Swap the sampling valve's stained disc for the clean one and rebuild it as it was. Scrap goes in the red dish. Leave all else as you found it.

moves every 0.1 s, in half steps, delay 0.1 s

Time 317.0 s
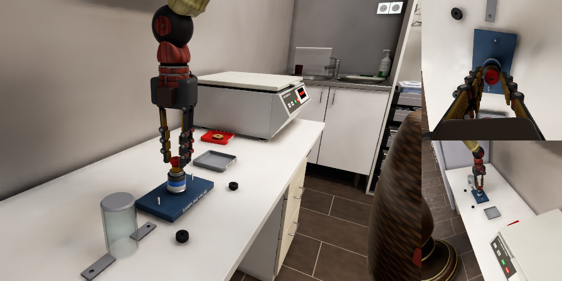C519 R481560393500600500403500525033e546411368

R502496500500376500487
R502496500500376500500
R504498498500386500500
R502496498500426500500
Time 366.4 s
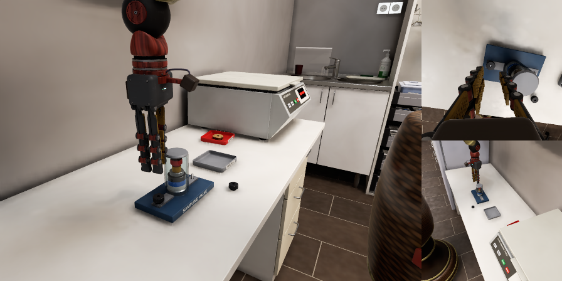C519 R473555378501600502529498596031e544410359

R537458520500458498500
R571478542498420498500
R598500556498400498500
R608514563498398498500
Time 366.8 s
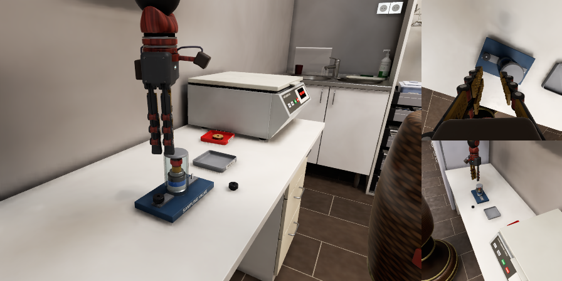C519 R479546382501600502500498600037e551403360

R610532563498398498500
R606544562500398498500
R598560556500398498500
R589574551500398498500
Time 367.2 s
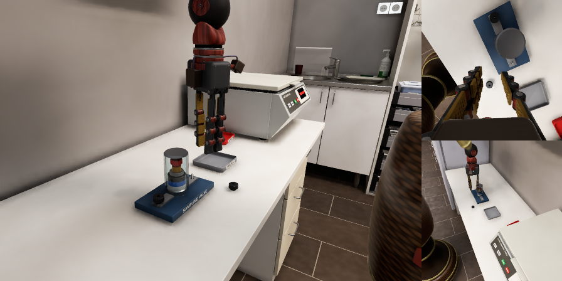C519 R501552396500600500433499574037e560400368

R571586540500398498500
R548594525500396500500
R523576511500424500500
R508548501502466500500
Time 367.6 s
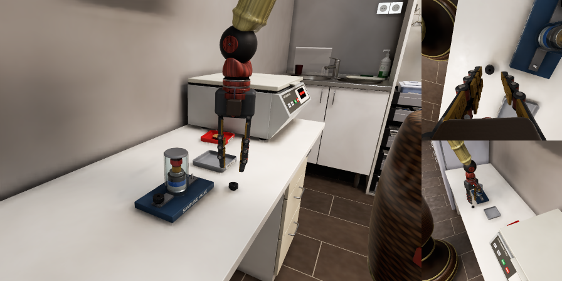C519 R516570404500600499400500509037e559408378

R502518498
R504504498
hold
hold
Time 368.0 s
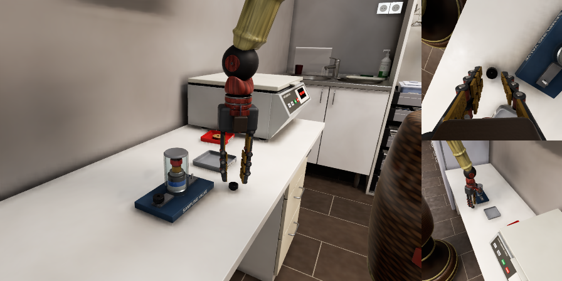C519 R517577405500600500400500494037e556413380

R500506498
R500514496500498500481
R502526496
R502528500
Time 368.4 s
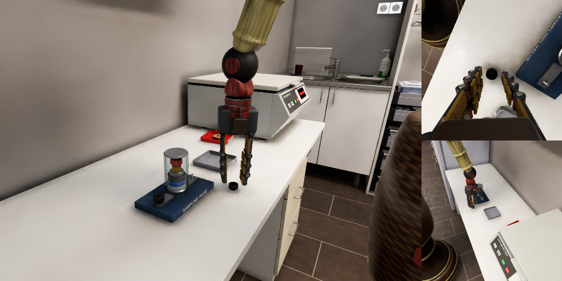C519 R517579405500600500400500494037e555414381

R504520500
R502504500
hold
hold
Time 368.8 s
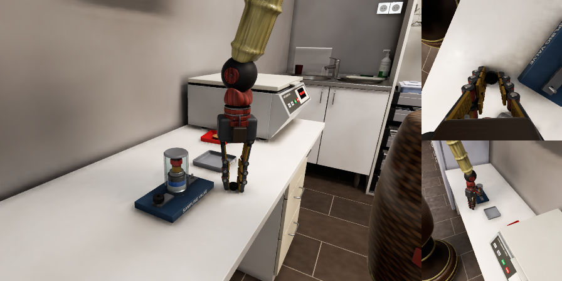C519 R517583405500600500400500494023e553418382

hold
hold
R502492500
R498484500500496502500
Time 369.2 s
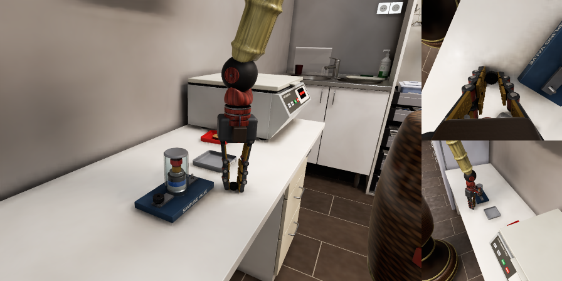C519 R517583405500600500400500494023e553418382

R478460501500472502500
R452442505500444500500
R414448509500428498500
R391470513500426498500
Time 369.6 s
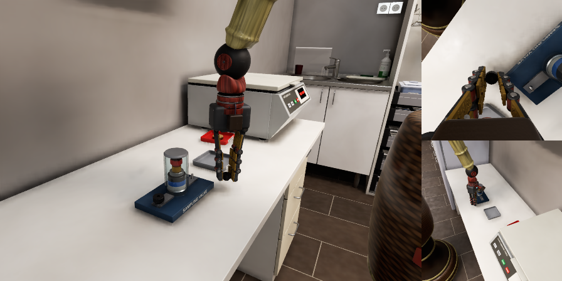C519 R510575405500600500405500467023e554414380

R395484513500428500500
R423486511500432502500
R462488504500456502500
hold
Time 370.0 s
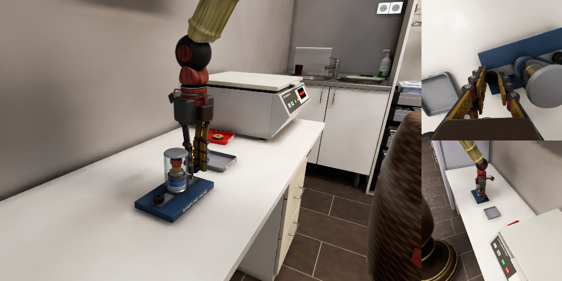C519 R490572408501600500433501426023e546418379

hold
hold
R500500498500500502500
R498504496
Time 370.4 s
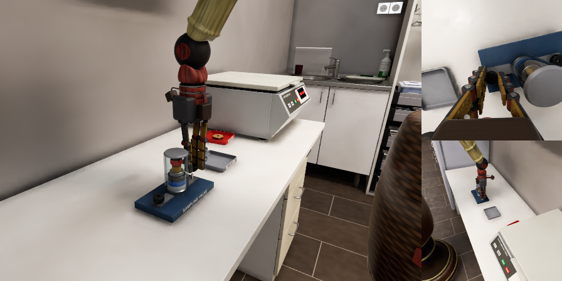C519 R490572408500600500435500424023e546418378

R500510496
R502514498
R504514500
R502510500
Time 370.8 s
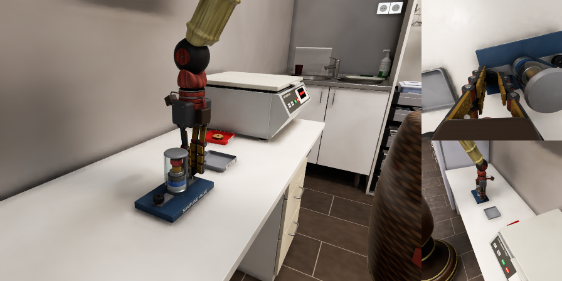C519 R490575408500600500435500424023e545420379

R502504500
R502498498500502500500
R502496500
hold
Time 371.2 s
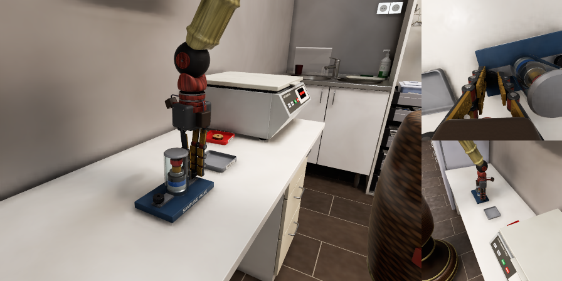C519 R490576408500600500434500425023e544421379

R502496500500508500500
R502496498500550500500
R504496498500594502500
R504496498500618502500
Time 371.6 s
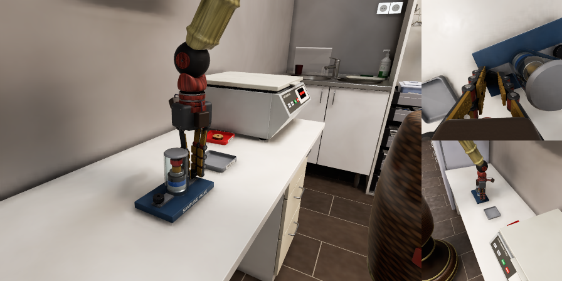C519 R490576408500600500418500442023e544421379

R504496498500624500500
R504496498500624500500
R504496498500624500500
R504496498500624502500
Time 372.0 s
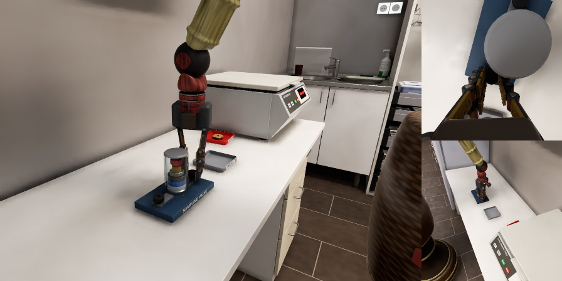C519 R490576408500600501404500526023e544421379

R504496498500624502500
R504496498500624502500
R504496498500624500500
R504496498500624502500
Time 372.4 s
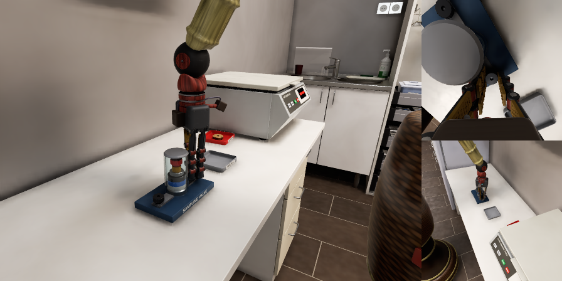C519 R490576408500600501460499592023e544421379

R504496498500624502500
R504496498500624502500
R504496498500624500500
R504496498500624500500
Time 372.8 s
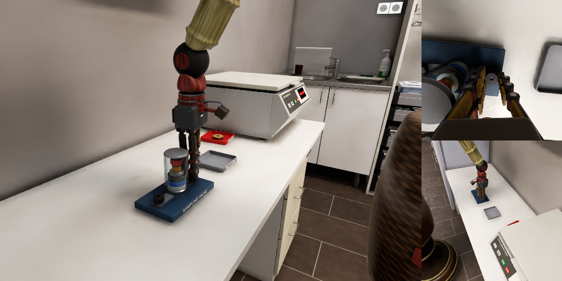C519 R490576408501600501547499588023e544421379

R504496498500624502500
R504496498500624502500
R504496498500624502500
R504496498498624502500
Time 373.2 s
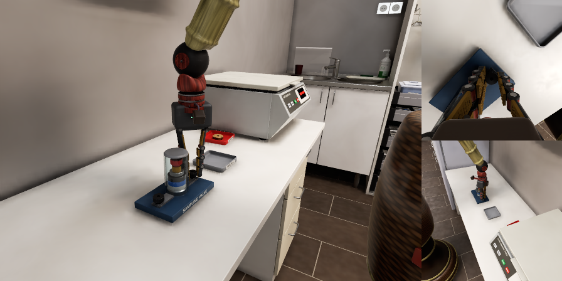C519 R490576408501600500598499519023e544421379

R504496498498624502500
R504496498498624502500
R504496498496624500500
R504496498496624500500
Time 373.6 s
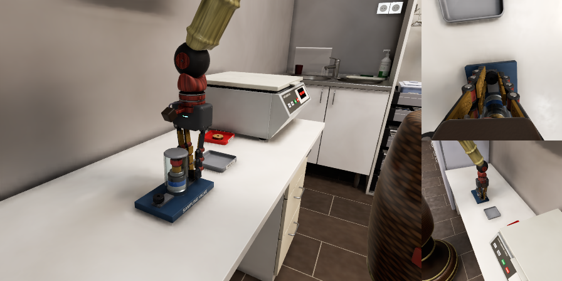C519 R490576408500600499576499435023e545421379

R504496498496624500510
R504496498496624498508
R504496498498614498500
R504496498498574498500
